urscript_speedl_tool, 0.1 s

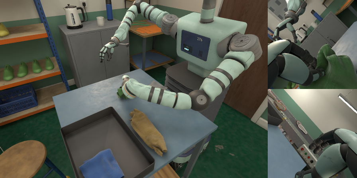R -180 414 867, -30 85 -44, -48 -53 -70, 50, tips 13 8 105, 18 70 105, 4 71 105. L -53 505 705, -16 86 49, 27 52 -81, 0, tips 19 -31 104, 18 -45 105, 6 -40 105. Base. Camera 576, -1 60 80, 100 1 0

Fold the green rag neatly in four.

speedl(in_tool([0.000, 0.000, 0.000, 0.00, 0.00, 0.00]), a=5) # right
rq_move(99) # right
set_thumb([0.000, 0.000, 0.000]) # right
set_index([0.000, 0.000, 0.000]) # right
set_middle([0.000, 0.000, 0.000]) # right
speedl(in_tool([0.004, 0.034, 0.017, -0.09, -0.02, -0.02]), a=5) # left
rq_move(255) # left
set_thumb([0.000, 0.000, 0.000]) # left
set_index([0.000, 0.000, 0.000]) # left
set_middle([0.000, 0.000, 0.000]) # left
set_base([0.000, 0.000, 0.00])
